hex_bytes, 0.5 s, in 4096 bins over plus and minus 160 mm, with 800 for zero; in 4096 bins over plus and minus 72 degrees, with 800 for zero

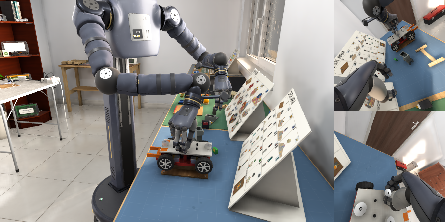R 62 362 672, 0 100 0, -59 0 -81, 17, tips 15 32 124, 24 63 125, 6 64 125, -10 43 56, -22 42 51. L 231 321 988, 0 100 0, 7 0 100, 37, tips 14 -20 125, 23 -73 125, 7 -73 125, -10 -40 66, -21 -39 59. Base. Camera 1216, 0 33 94, 100 0 0

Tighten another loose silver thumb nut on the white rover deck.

8048087E37FE803789CBA7CC6FE85180E8978298018788298008008008008008008008008008008008009C1800800800800800800800800800800800800800800800800800800
